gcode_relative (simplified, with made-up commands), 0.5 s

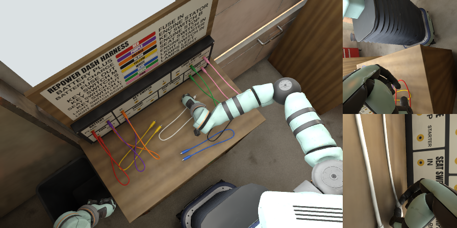R 581 -159 1, 23 -56 -80, 95 31 5, 1, tips 14 29 90, 15 49 91, 5 36 59. L 445 344 144, 60 3 -80, 52 74 42, 10, tips 14 -23 90, 14 -56 91, 5 -36 63. Base. Camera 302 155 1075, 25 -18 -95, -59 -81 0

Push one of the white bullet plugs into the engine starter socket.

T1 G91 G1 X1.6 Y14.8 Z40.9 A-0.2 B2.2 C7.4 S0.3
T1 M100 (thumb) 1.0 0.6 0.2
T1 M100 (index) 1.1 -1.6 -0.5
T1 M100 (middle) 0.0 0.1 -4.3
